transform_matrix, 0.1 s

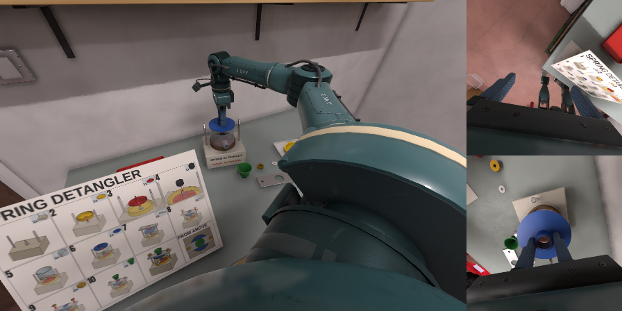R 507 -522 188, 0 0 -100, 79 -61 0, 35. L 464 230 390, 0 0 -100, 0 -100 0, 110. Base. Head -51 41. Camera 82 -66 550, 47 -58 -66, -78 -63 0
right matrix: 0.610 0.793 0.005 0.507 0.793 -0.610 0.005 -0.522 0.007 0.001 -1.000 0.188; gripper: 0.035
left matrix: 1.000 0.000 0.000 0.464 0.000 -1.000 0.000 0.230 0.000 0.000 -1.000 0.390; gripper: 0.110
base: 0.000 0.000 0.000
head: -0.893 0.724

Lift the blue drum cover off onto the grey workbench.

right matrix: 0.650 0.760 0.005 0.488 0.760 -0.650 0.004 -0.512 0.007 0.001 -1.000 0.210; gripper: 0.029
head: -0.890 0.722
